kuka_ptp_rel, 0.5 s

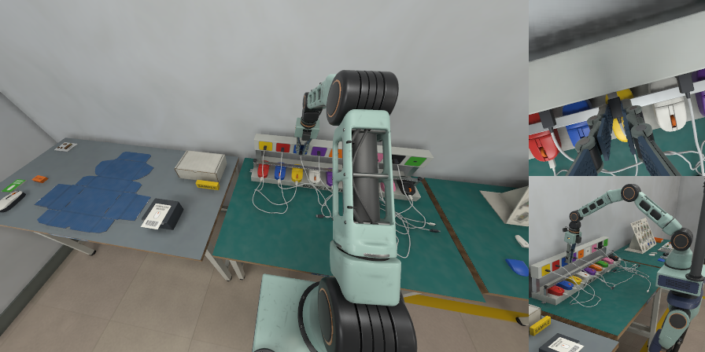R joints -5 50 1 73 -3 48 8, 684 60 183, 17 0 -99, -2 -100 -1, 15. Torso joints 437. Base. Camera -3 146 770, 64 9 -76, 14 -99 0

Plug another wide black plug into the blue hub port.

PTP_REL {A1 0.14, A2 3.01, A3 0.07, A4 -5.59, A5 0.07, A6 1.87, A7 -0.29}
GRIP(0.0)
